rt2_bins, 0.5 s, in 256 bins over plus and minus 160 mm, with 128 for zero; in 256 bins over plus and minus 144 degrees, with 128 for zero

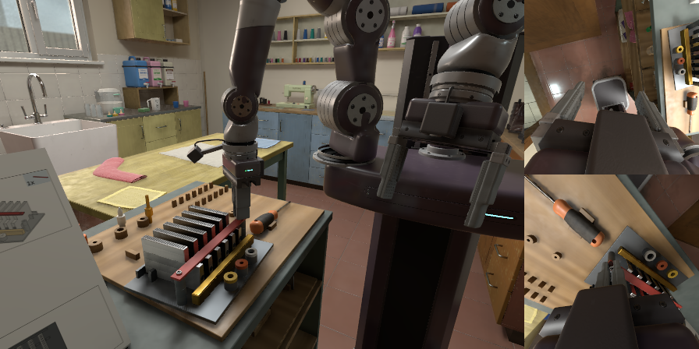R 201 -363 87, 0 0 -100, 63 77 0, 8. L 288 -39 214, 27 -11 -96, -40 -92 0, 94. Base. Camera 678 -71 365, -84 -43 -33, -46 89 1

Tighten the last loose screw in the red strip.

0 128 128 128 128 128 127 194 128 128 128 128 128 128 0 128 128 128
